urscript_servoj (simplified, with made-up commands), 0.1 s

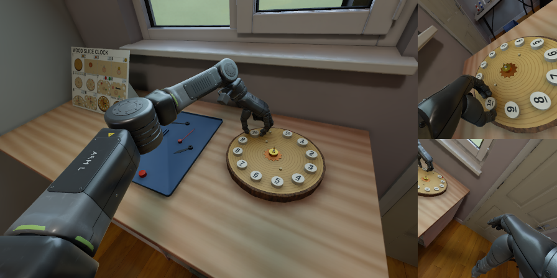R joints 169 81 -89 115 -72 115 -142, 300 -379 362, 1 0 -100, 100 0 1, 96, tips 15 -12 123, 21 106 124, 4 106 125, -13 107 122, -28 104 102. L joints 101 26 -89 41 122 -72 -65, 682 180 50, 1 0 -100, -25 97 0, 34, tips 15 -22 125, 24 -71 126, 6 -72 125, -10 -40 66, -22 -39 60. Torso joints 160. Base. Head 29 30. Camera 174 42 466, 64 41 -65, 47 -88 -10
right: servoj([2.9464, 1.4156, -1.5592, 1.9992, -1.2560, 2.0104, -2.4839])
right: rq_move(0)
right: set_thumb([0.015, -0.012, 0.123])
right: set_index([0.021, 0.106, 0.124])
right: set_middle([0.004, 0.106, 0.125])
right: set_ring([-0.013, 0.107, 0.122])
right: set_little([-0.028, 0.104, 0.102])
left: servoj([1.7631, 0.4519, -1.5541, 0.7240, 2.1331, -1.2604, -1.1395])
left: rq_move(165)
left: set_thumb([0.015, -0.022, 0.125])
left: set_index([0.024, -0.071, 0.126])
left: set_middle([0.006, -0.072, 0.125])
left: set_ring([-0.010, -0.040, 0.066])
left: set_little([-0.022, -0.039, 0.060])
set_torso([0.160])
set_base([0.000, 0.000, 0.0000])
set_head([0.5009, 0.5313])

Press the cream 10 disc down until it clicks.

left: servoj([1.7572, 0.4504, -1.5521, 0.7197, 2.1316, -1.2573, -1.1445])
left: rq_move(187)
left: set_thumb([0.015, -0.027, 0.125])
left: set_index([0.024, -0.065, 0.126])
left: set_middle([0.006, -0.068, 0.125])
left: set_ring([-0.009, -0.040, 0.066])
left: set_little([-0.021, -0.039, 0.060])
set_head([0.4989, 0.5312])
